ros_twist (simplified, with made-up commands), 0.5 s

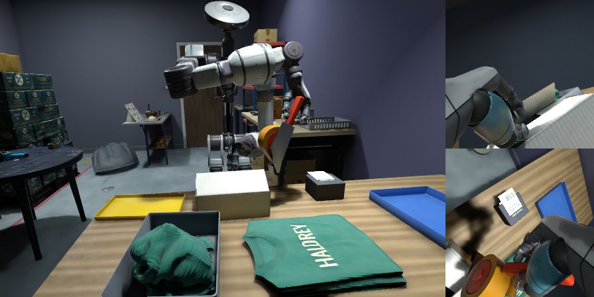R 573 168 341, 50 -51 -70, -1 80 -60, 17, tips 18 41 153, 31 78 154, 7 79 154. L 539 -53 133, 73 -27 -62, -59 20 -78, 13, tips 21 -42 153, 30 -75 154, 6 -75 155. Base. Camera 1473 -172 473, -96 8 -26, 9 100 -3

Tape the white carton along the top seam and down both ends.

right_twist: {linear: {x: 0.017, y: -0.002, z: 0.035}, angular: {x: -0.02, y: 0.02, z: -0.07}}
right_gripper: {position: 0.002}
right_thumb: {thumb_x: 0.003, thumb_y: 0.000, thumb_z: 0.002}
right_index: {index_x: 0.000, index_y: 0.000, index_z: 0.000}
right_middle: {middle_x: 0.000, middle_y: 0.000, middle_z: 0.000}
left_twist: {linear: {x: 0.004, y: 0.002, z: 0.008}, angular: {x: 0.01, y: 0.00, z: -0.01}}
left_gripper: {position: 0.044}
left_thumb: {thumb_x: 0.001, thumb_y: 0.017, thumb_z: -0.004}
left_index: {index_x: 0.000, index_y: -0.014, index_z: 0.000}
left_middle: {middle_x: 0.000, middle_y: -0.012, middle_z: 0.000}
cmd_vel: {linear: {x: 0.000, y: 0.000}, angular: {z: 0.000}}
